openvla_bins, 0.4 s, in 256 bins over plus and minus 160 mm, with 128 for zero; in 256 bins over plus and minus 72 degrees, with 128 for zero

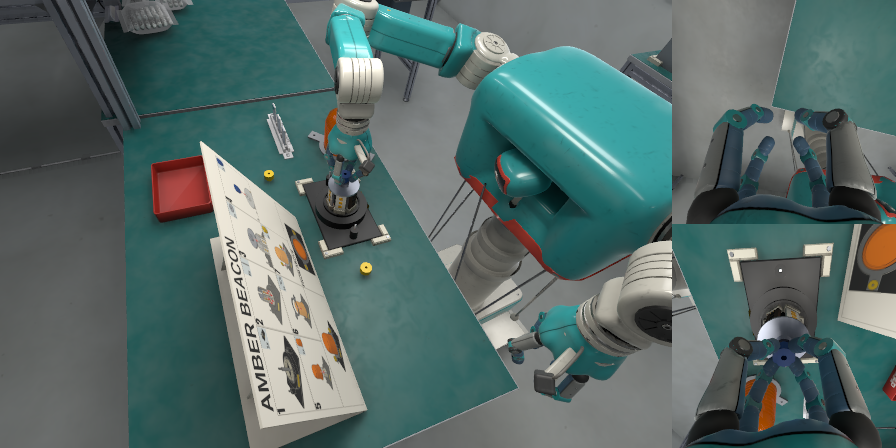R 19 -104 727, -8 59 81, -88 -42 22, 18, tips 0 -15 122, 16 0 122, 0 16 122, -16 0 122. L 274 185 468, -6 59 81, -98 -18 5, 36, tips 0 25 123, 25 0 123, 0 -25 123, -25 0 123. Camera 1398, 7 -59 -81

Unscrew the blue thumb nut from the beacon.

128 127 127 135 79 59 6 128 128 128 128 128 128 128 128 128 128 128 128 128 128 128 128 128 128 73 128 128 128 128 128 128 128 128 128 128 128 128
